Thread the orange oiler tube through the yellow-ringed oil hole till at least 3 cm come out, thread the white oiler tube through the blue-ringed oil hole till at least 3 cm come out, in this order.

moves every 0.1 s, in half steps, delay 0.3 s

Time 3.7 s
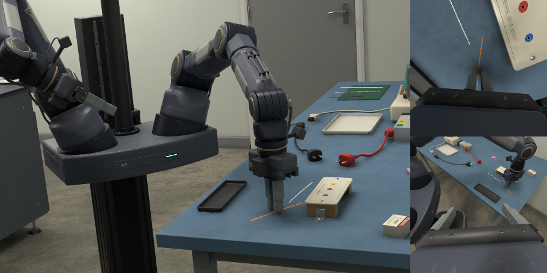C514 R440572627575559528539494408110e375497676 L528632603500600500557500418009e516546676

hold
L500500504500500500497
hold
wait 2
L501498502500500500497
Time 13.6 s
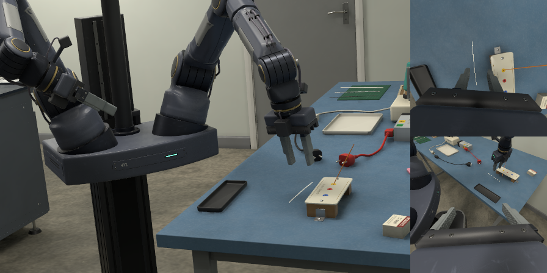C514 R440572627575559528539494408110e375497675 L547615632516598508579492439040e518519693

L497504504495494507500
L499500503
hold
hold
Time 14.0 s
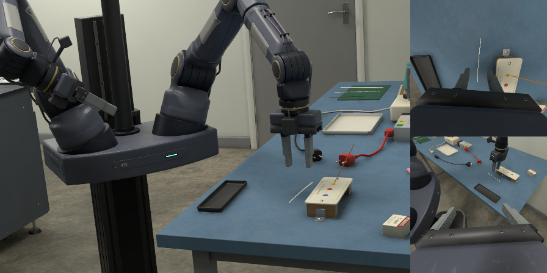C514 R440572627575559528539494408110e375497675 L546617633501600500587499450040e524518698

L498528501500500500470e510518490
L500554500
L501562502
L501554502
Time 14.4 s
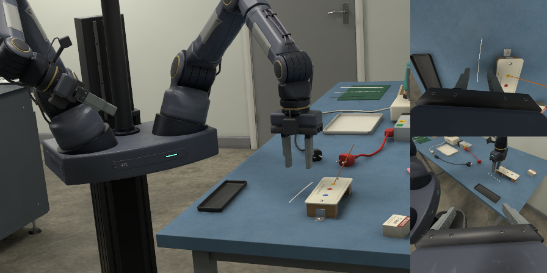C514 R440572627575559528539494408110e375497675 L546617633500600500587500451040e525518698

L499540503
L499524503
L499510503
hold
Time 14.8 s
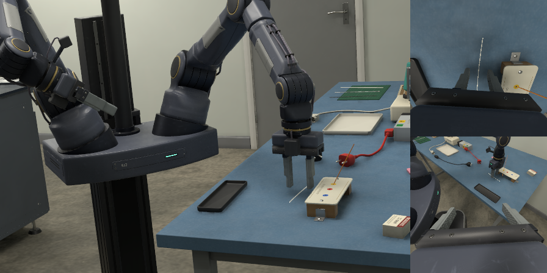C514 R440572627575559528539494408110e375497675 L546630633500600500587500451039e527524694

hold
hold
hold
L501500502500500500497
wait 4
L499500503500500500497
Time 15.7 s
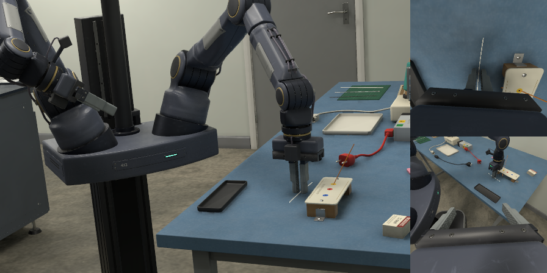C514 R440572627575559528539494408110e375497675 L546632633500600500587500451010e527526693

hold
hold
L499494503
L499484503
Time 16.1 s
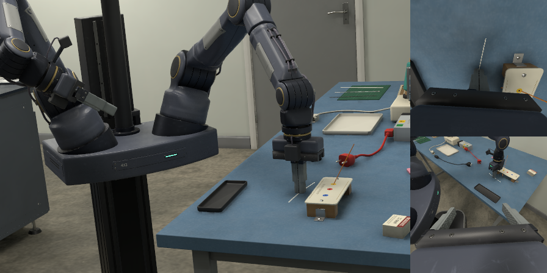C514 R440572627575559528539494408110e375497675 L546632633500600500587500451000e527526693

L500466500
L500452500
L499456503
L499476503
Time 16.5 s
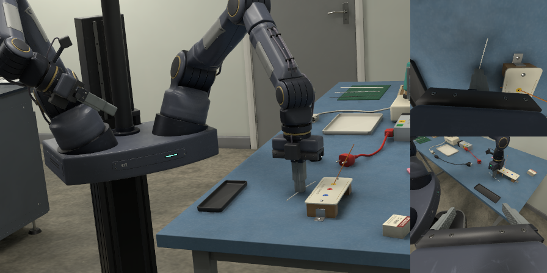C514 R440572627575559528539494408110e375497675 L546631633500600500587500451000e527525693

hold
L500498500
hold
L500496500503504496500
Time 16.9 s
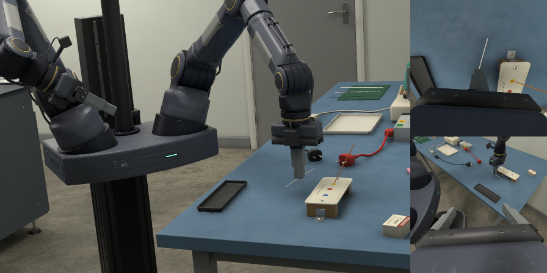C514 R440572628575559528539494408110e375497676 L546623633500600500587500451000e526521696

L500492500505510488500
L500488500508518480500
L501484497509522475500
L501482493511524474500
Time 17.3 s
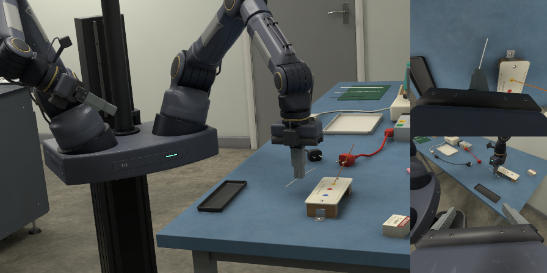C514 R440572627575559528539494408110e375497675 L546623633502600501586499449000e526521695

L502480490513524473500
L504480486513524473500
L505478484513526473500
L506480481514526475500
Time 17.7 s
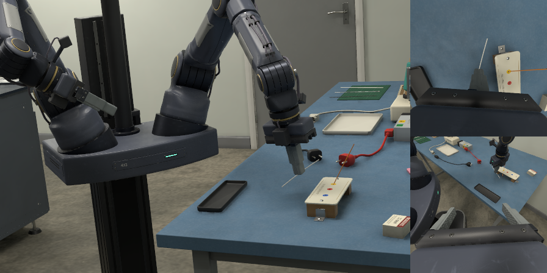C514 R440572627575559528539494408110e375497676 L546620632521598507575488435000e518520692

L506478477511526474500
L506478477511526474500e472512481
L506476474512528476500
L509478470512526476500
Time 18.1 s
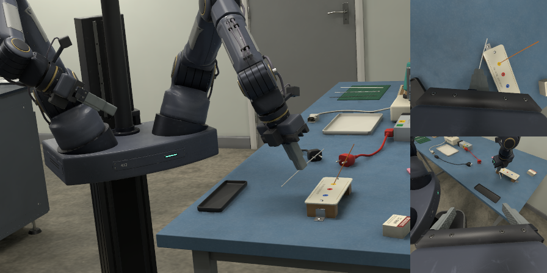C514 R440572627575559528539494408110e375497676 L547615627541590510558482421000e509521687

L510478468511526474500
L509478466511528474500
L509478466512528476500
L513478466511528474500
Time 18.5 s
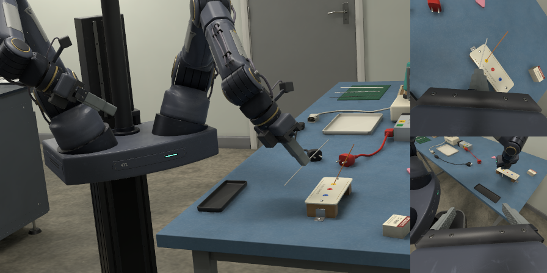C514 R440572627575559528539494408110e375497675 L549611621559580507538481409000e503523684

L513480464509528475500
L513482466509526475500
L514484467508528473500
L513486468506528474500
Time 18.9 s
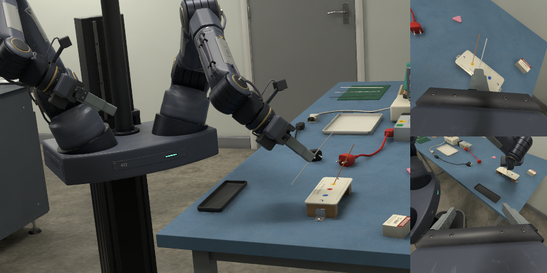C514 R440572627575559528539494408110e375497675 L551606613574567500514484402000e496527680

L514488470506528472500
L513492473504528473500
L515494476504526473500
L515496481503526471500
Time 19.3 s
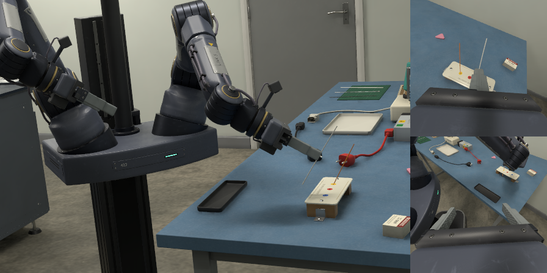C514 R440572627575559528539494408110e375497675 L554603605585552487491489401000e491530678

L514500484500526470500
L510504490498522476500
L509504495500516482500
L504502500499510489500
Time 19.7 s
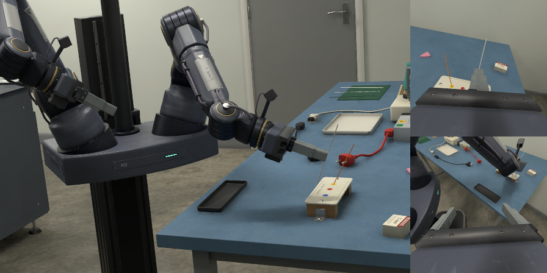C514 R440572627575559528539494408110e375497675 L557602600590534471470497405000e484534676

hold
hold
L502498504
hold
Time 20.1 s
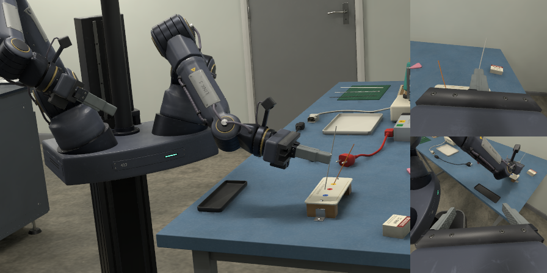C514 R440572627575559528539494408110e375497675 L558603598589523461460500408000e479539674

hold
L501502497
L502506495
L501510497
L500508500
L501504502
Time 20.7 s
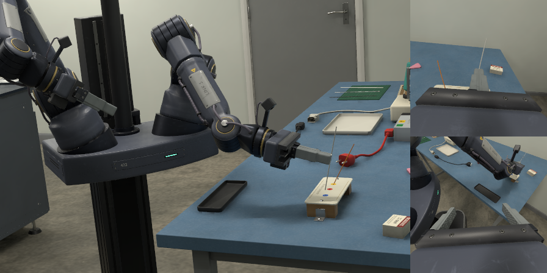C514 R440572627575559528539494408110e375497675 L558604597589523461460500408000e479539674

L502504504
L500506504
L500508504
L500510504501500502500
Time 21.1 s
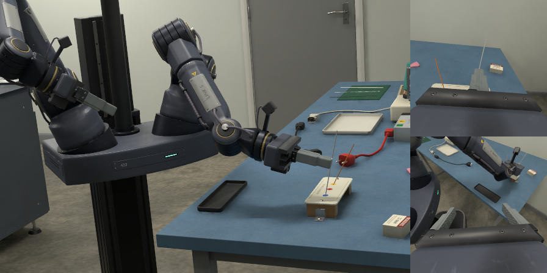C514 R440572627575559528539494408110e375497675 L559605597589523461460500408000e479541673

L500514504503500505500
L501520506505500509500
L503522505505500513500
L501524506506500515500
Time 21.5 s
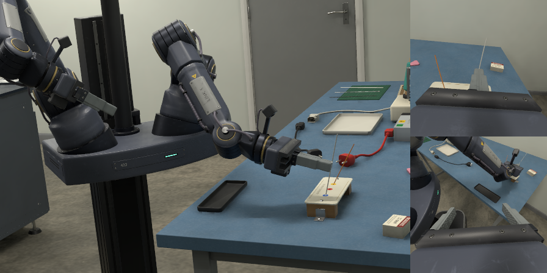C514 R440572627575559528539494408110e375497675 L558608597589524461460500408000e479542673

L499524507505500513500
L499520507504500512500
L498518508505500509500
L498518508504500507500
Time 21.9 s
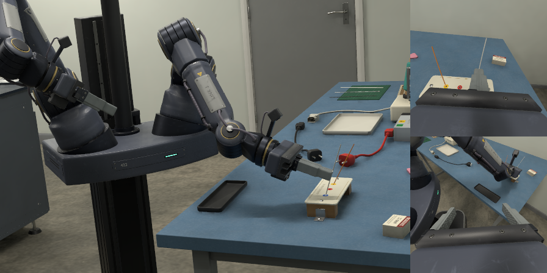C514 R440572627575559528539494408110e375497675 L558613598586534463460500408000e482541673

L495516507503500505500
hold
L499502503
hold
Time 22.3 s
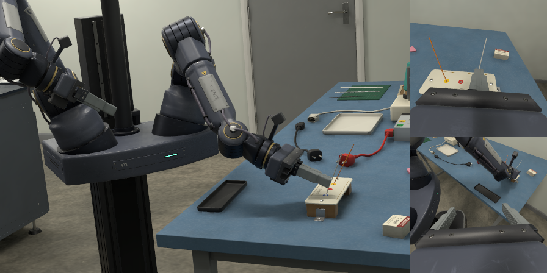C514 R440572627575559528539494408110e375497675 L558617599584540464460500408000e485540673

hold
L500498504498500501516
hold
L499498503500500500500
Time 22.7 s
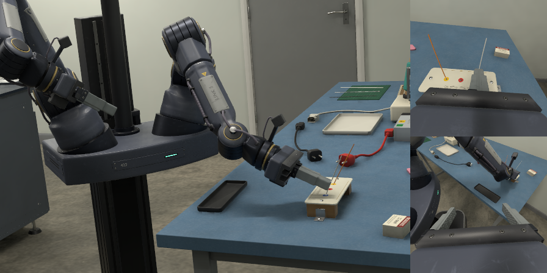C514 R440572627575559528539494408110e375497675 L558618599584541464460501408000e485541673

hold
L499496503501500502524
L485488510504500507500
L468478517506500515500
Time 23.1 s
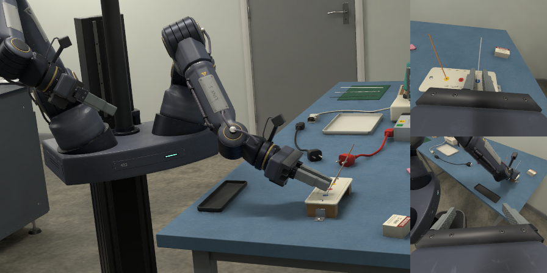C514 R440572627575559528539494408110e375497675 L557618599584541464460500408016e485540673

L451464524509500520500
L443454528511500526500
L440450527511500526500
L440448527511498526500
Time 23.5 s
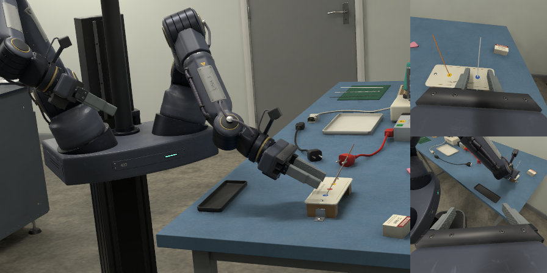C514 R440572627575559528539494408110e375497675 L552615601580548465460500408040e485535675

L443448528512498527500
L451450526511500526500
L466462518510500522500
L479474511507500517500
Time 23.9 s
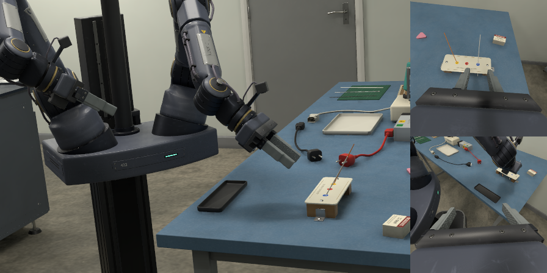C514 R440572627575559528539494408110e375497675 L539604607570565470460500408040e490519685

L492486506
hold
hold
hold
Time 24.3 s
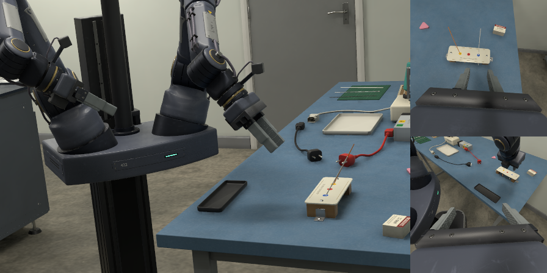C514 R440572627575559528539494408110e375497675 L532597610559576474460500408040e496512692

hold
hold
hold
hold
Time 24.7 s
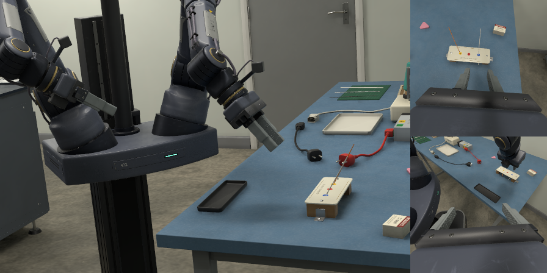C514 R440572627575559528539494408110e375497675 L532597610559576474460500408040e496511693

hold
hold
hold
hold
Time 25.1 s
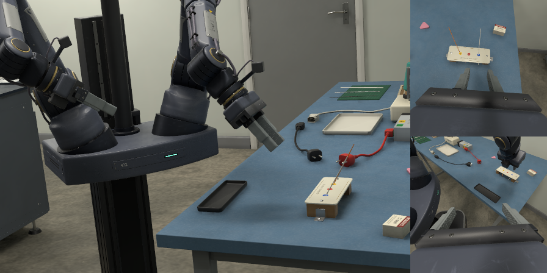C514 R440572627575559528539494408110e375497675 L532597610559576474460500408040e496511693

done
